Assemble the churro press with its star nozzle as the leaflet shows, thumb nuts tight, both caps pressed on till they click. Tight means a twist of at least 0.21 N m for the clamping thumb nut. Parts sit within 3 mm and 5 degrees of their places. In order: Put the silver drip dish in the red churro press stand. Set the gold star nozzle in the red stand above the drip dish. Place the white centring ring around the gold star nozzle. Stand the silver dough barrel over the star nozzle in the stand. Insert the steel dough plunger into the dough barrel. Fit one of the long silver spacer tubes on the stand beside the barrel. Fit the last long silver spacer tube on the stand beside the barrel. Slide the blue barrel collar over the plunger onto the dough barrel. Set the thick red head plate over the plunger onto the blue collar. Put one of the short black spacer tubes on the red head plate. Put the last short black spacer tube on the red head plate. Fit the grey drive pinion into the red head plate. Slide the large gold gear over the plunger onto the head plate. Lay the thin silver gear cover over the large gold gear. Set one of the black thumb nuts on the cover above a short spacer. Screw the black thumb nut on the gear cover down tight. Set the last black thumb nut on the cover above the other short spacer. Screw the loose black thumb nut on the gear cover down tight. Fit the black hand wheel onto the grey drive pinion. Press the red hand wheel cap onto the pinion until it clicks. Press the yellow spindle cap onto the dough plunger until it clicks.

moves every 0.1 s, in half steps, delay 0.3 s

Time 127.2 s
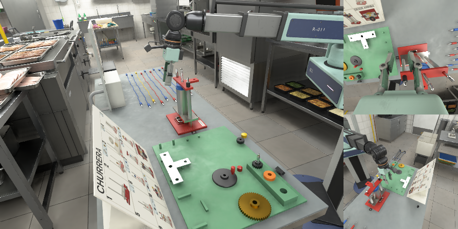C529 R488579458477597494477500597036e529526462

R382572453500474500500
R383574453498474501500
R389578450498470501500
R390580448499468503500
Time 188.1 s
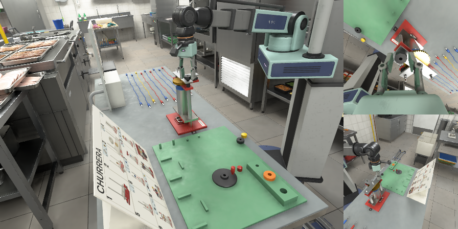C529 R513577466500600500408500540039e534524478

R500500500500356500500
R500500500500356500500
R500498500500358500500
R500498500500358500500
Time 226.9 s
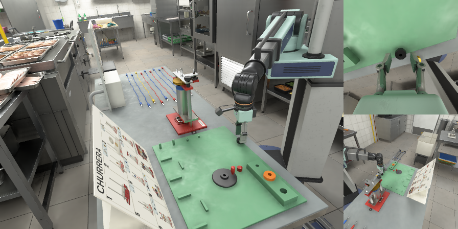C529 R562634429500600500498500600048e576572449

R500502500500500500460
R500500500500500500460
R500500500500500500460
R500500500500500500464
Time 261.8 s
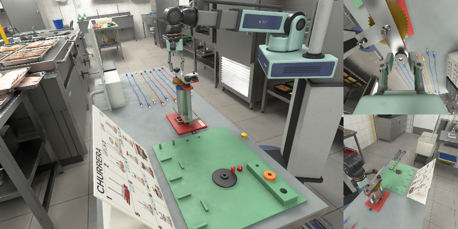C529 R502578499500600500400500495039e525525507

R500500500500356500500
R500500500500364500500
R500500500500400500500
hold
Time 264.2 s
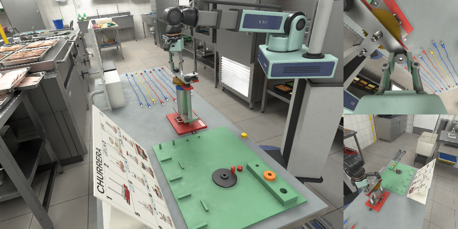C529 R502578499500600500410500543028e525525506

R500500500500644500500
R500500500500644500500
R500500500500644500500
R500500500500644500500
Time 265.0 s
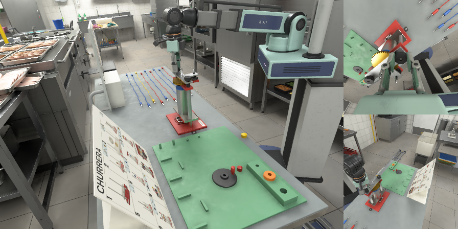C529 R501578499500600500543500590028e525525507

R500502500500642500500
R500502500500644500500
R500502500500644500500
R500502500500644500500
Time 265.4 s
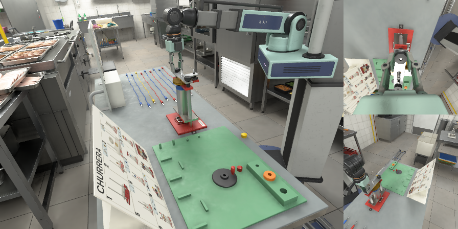C529 R502578499500600500594500534028e525525507

R500502500500644500500
R500502500500636500500
R500502500500600500500
hold
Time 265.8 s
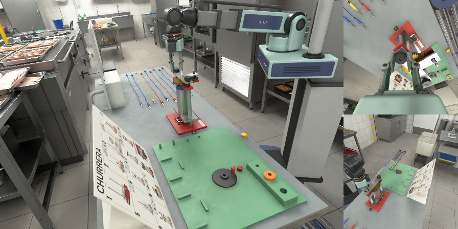C529 R502578499500600500590500457028e525525507

hold
hold
R500500500500502500500
hold
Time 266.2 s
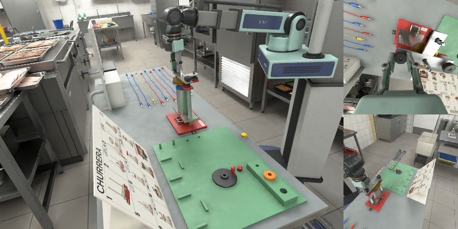C529 R502578499500600500557500418028e525525507

hold
hold
R500500500500500500510
hold
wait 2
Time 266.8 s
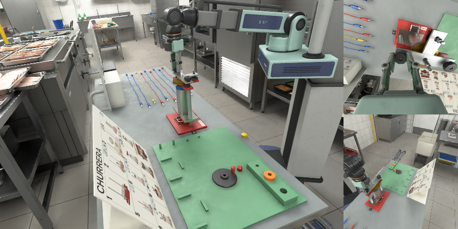C529 R502578499500600500555500417028e525525507

R500500500500476500500
R500500500500434500500
R500500500500394500500
R500500500500370500500
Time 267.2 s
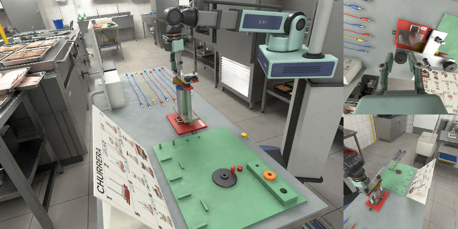C529 R502578499500600500555500417039e525525507

R500500500500362500500
R500500500500358500500
R500500500500358500500
R500500500500356500500
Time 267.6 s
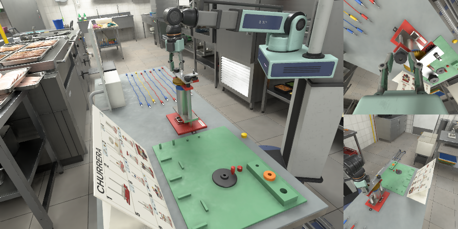C529 R502578499500600500590500457039e525525507

R500500500500380500500
R500500500500422500500
hold
hold
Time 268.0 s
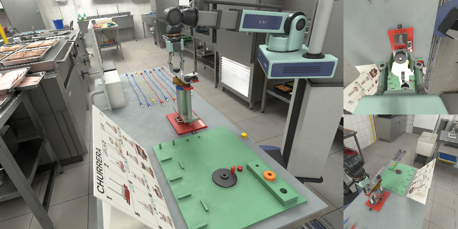C529 R502578499500600500594500533039e525525507

R500502500500496500461
hold
R500500500500500500500
R500500500
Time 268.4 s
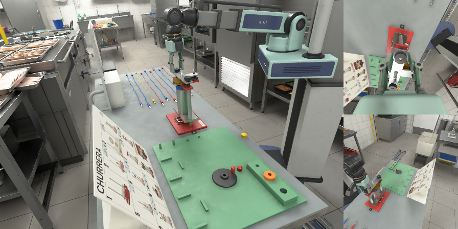C529 R502578499500600500583500555039e525525507

hold
hold
R500500500500524500500
R500500500500564500500
R500500500500592500500
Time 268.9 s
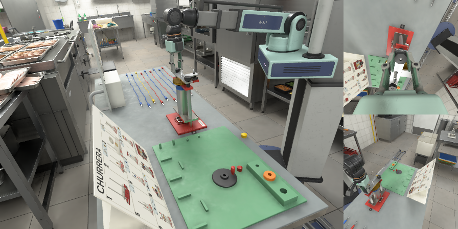C529 R502578499500600500583500555028e525525507

R500500500500592500500
R500500500500580500500
R500500500500570500500
R500500500500566500500
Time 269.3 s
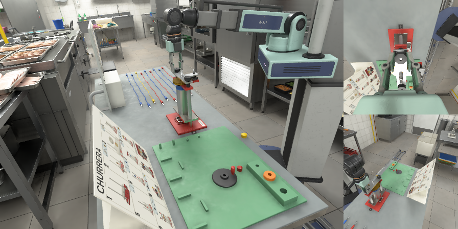C529 R502578499500600500596500526028e525525507

R500500500500564500500
R500500500500554500500
R500500500500536500500
hold
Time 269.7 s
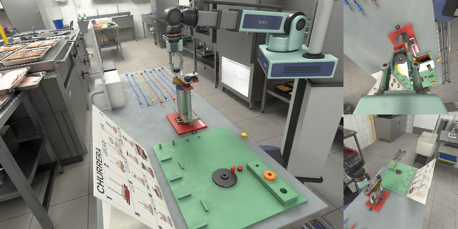C529 R502578499500600500599500488028e525525507

hold
hold
hold
R500500500500502500511
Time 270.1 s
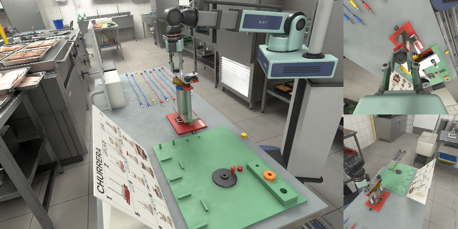C529 R502578499500600500595500469028e525525507

hold
hold
hold
hold
hold
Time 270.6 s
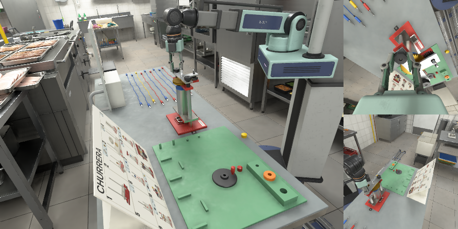C529 R502579499500600500595500469039e525526507

R500486500
R500470500
R501442497
R504418489500498500500
R511410469500488500500
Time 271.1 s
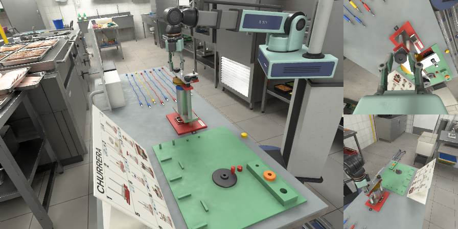C529 R502578499500600500595500468039e525525507

R516416443500474500500
R527450412500452500500
R536486386499434498500
R540518371499424498500
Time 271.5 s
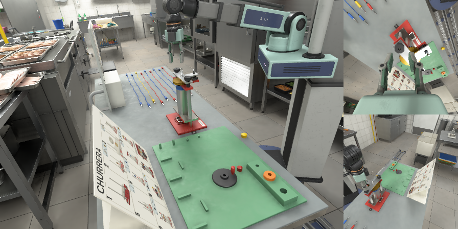C529 R502565497500600500596500471039e525516505

R541536364500422500500
R540542362500424500500
R540546362500426500500
R541546364499426498500
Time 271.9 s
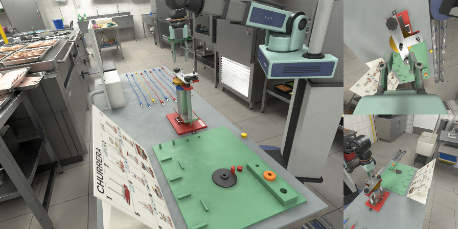C529 R508563479500600500600500505039e529512492

R541546364499426498500
R541546364499424498500
R541544364498424501500
R541546364498424501500
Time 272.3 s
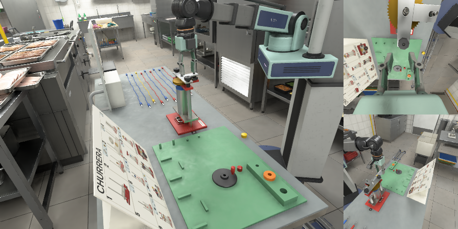C529 R514570457500600501589500545039e534517473

R541546364498426501500
R541546364500426500500
R541546364499426498500
R541544364499426498500
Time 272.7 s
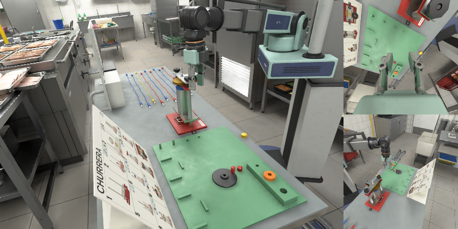C529 R520577436500600501563500578039e538523454

R541546364499426498500
R541550364498424501500
R540558367498422501500
R539574378498422501500
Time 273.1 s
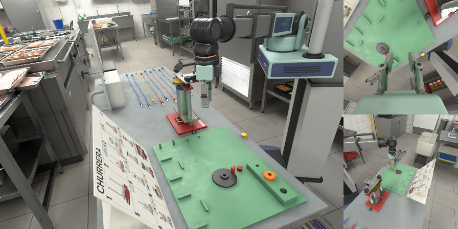C529 R526585414500600501527499596039e543530434

R533588392499428498500
R526610414499448498500
R520624435
R513630459
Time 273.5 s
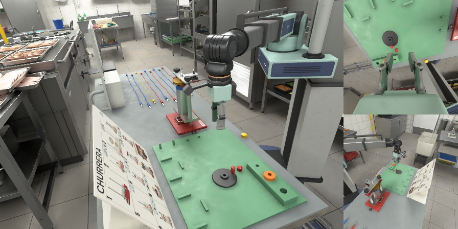C529 R533594393499600500484499599039e547537415

R508622479
R503598492
R499570498
R500540500
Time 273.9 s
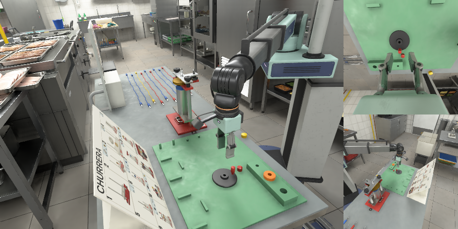C529 R536614383500600501467500594039e550553404

hold
hold
hold
hold
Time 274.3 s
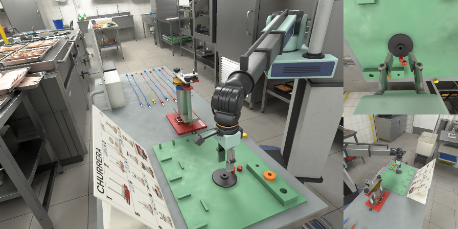C529 R536625382500600500467500594039e550565403

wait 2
R497506499
R497514499
R497528499501498502500
R497536499
R497544499
R499546498
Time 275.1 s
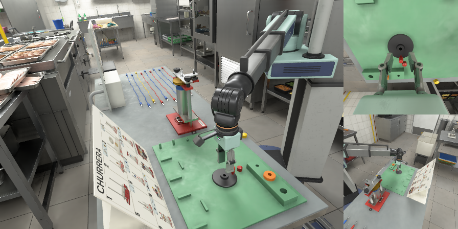C529 R536626382500600500467500594039e549566403

R500540500
R500530500
R500518500
R500510500
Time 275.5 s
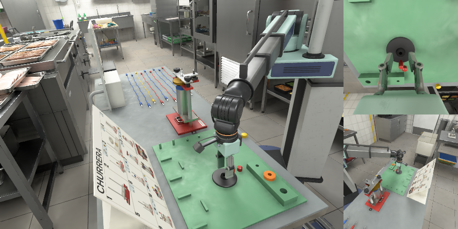C529 R535632382500600500466499594039e549572402

hold
R500500500500500500461
R500500500
hold
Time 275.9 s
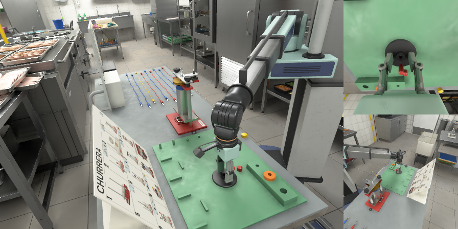C529 R535636382499600500466499594039e549575402

hold
hold
hold
R500486500
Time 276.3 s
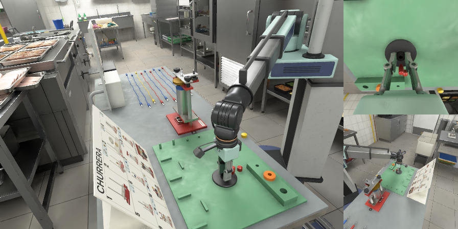C529 R535636382499600500466499594020e549575402

R502470504
R503442516
R506422534
R511410565
R517410595
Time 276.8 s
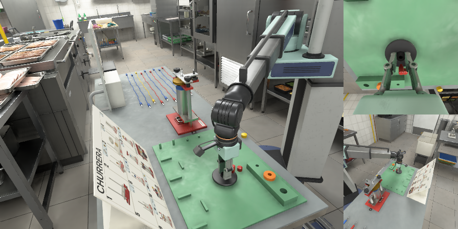C529 R535634382499600500466499594020e550574402

R523416619
R527422628
R526424630500502500500
R524424631
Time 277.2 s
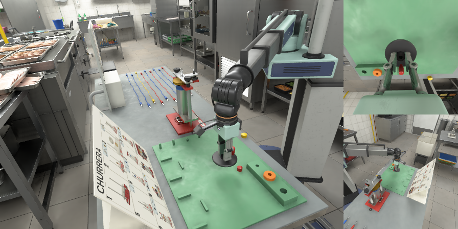C529 R537620393499600500466500594020e551562410

R522422630
R516422631
R508420629
R500420631
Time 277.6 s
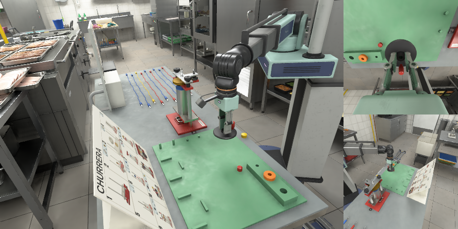C529 R541608413499600500467500594020e557552430

R492418628
R483416627
R473416623
R464416623
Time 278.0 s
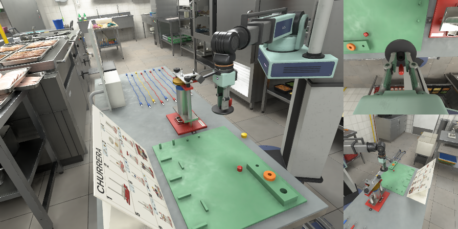C529 R543595434499600500467500594020e560541450

R453416618500502500500
R446416617
R440416613
R438418612502500499500
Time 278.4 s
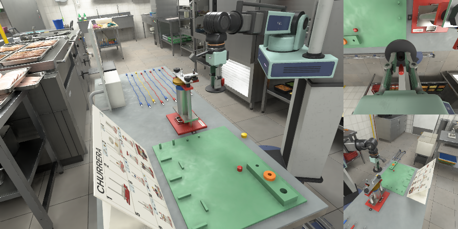C529 R539581454500600500467500594020e559530468

R437418610502500499500
R440426607
R450460590
R463498566
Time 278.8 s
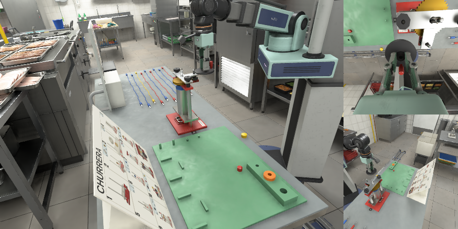C529 R530568472500600499468501595020e551519484

R477528538
R490538517
R496530506
hold
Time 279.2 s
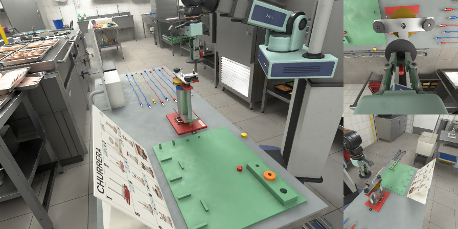C529 R522562486500600499468501595020e544512496

hold
hold
hold
hold
